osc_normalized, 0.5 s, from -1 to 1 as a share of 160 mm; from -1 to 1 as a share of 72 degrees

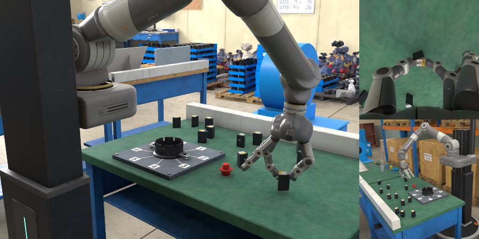R 409 -415 68, -2 8 -100, -32 94 8, 27, tips 0 -26 176, 30 110 169, 0 24 177, -30 108 171. Base. Camera -590 -865 512, 74 62 -26, 64 -77 -1

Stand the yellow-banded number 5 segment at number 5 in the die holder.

[-0.019, 0.580, 0.382, 0.000, 0.005, 0.129, 0.84, 0.000, 0.000, 0.000, 0.000, -0.042, 0.018, 0.000, 0.000, 0.000, 0.000, -0.006, 0.005, 0.000, 0.000, 0.000]
